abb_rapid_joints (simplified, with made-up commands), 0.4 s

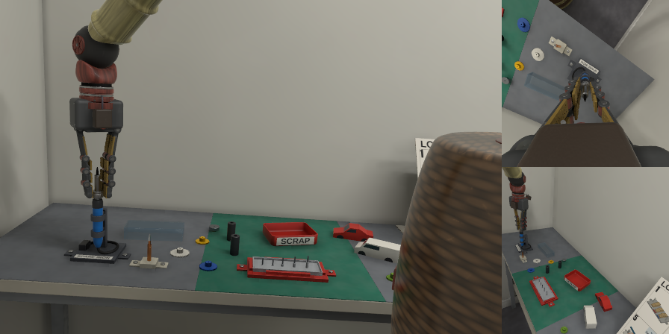R joints -1 60 18 49 0 52 -159, 810 16 951, 0 0 -100, 34 94 0, 21. Torso joints 409. Camera 97 529 1197, 54 -81 -21, -82 -56 7
MoveAbsJ [-1.1,60.0,18.5,49.3,0.3,51.8,-159.2], v10, fine, tool0;
g_MoveTo 20.6;
Set_torso [408.5];

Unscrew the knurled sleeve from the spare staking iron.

MoveAbsJ [-1.1,59.9,18.6,49.4,0.4,51.7,-167.1], v10, fine, tool0;
g_MoveTo 34.7;
